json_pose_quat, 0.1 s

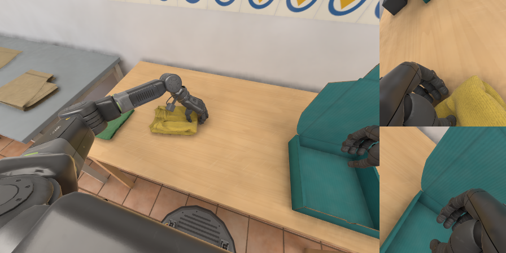R 376 -317 203, 0 0 -100, 100 0 0, 26, tips 15 26 124, 21 68 125, 4 67 126, -13 67 122, -28 70 109. L 507 144 18, 0 2 -100, -19 98 2, 34, tips 15 -23 124, 21 -71 125, 4 -71 125, -13 -71 122, -28 -73 110. Base. Head 18 51. Camera 86 23 565, 56 20 -80, 32 -95 -2
{"right": {"position": [0.376, -0.317, 0.203], "rotation": [0.000, -0.707, -0.707, 0.002], "gripper": 0.026, "thumb": [0.015, 0.026, 0.124], "index": [0.021, 0.068, 0.125], "middle": [0.004, 0.067, 0.126], "ring": [-0.013, 0.067, 0.122], "little": [-0.028, 0.070, 0.109]}, "left": {"position": [0.507, 0.144, 0.018], "rotation": [0.001, -0.096, 0.995, 0.011], "gripper": 0.034, "thumb": [0.015, -0.023, 0.124], "index": [0.021, -0.071, 0.125], "middle": [0.004, -0.071, 0.125], "ring": [-0.013, -0.071, 0.122], "little": [-0.028, -0.073, 0.110]}, "base": [0.000, 0.000, 0.000], "head": [0.322, 0.888]}

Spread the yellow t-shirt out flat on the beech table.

{"right": {"position": [0.377, -0.317, 0.203], "middle": [0.004, 0.068, 0.126], "little": [-0.028, 0.069, 0.109]}, "left": {"position": [0.507, 0.145, 0.015], "rotation": [0.000, -0.096, 0.995, 0.009], "gripper": 0.023, "thumb": [0.015, -0.028, 0.124], "index": [0.021, -0.066, 0.125], "middle": [0.004, -0.066, 0.125], "ring": [-0.013, -0.065, 0.122], "little": [-0.028, -0.069, 0.110]}}
